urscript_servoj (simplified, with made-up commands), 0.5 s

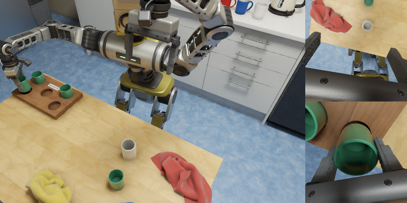R joints 123 108 -113 105 -97 101 -124, 274 -541 884, 0 0 -100, 85 53 0, 57. L joints 161 27 -119 62 -45 115 -153, 383 220 1323, 21 -2 -98, -9 -100 0, 110. Torso joints 337. Base. Camera 832 422 1691, -64 -27 -72, -40 92 1
right: servoj([2.1475, 1.8863, -1.9786, 1.8269, -1.7007, 1.7564, -2.1655])
right: rq_move(122)
left: servoj([2.8023, 0.4749, -2.0786, 1.0760, -0.7811, 2.0133, -2.6704])
left: rq_move(0)
set_torso([0.337])
set_base([0.000, 0.000, 0.0000])

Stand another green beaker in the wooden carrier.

right: servoj([2.1323, 1.8887, -1.9980, 1.8265, -1.7062, 1.7226, -2.1661])
right: rq_move(133)
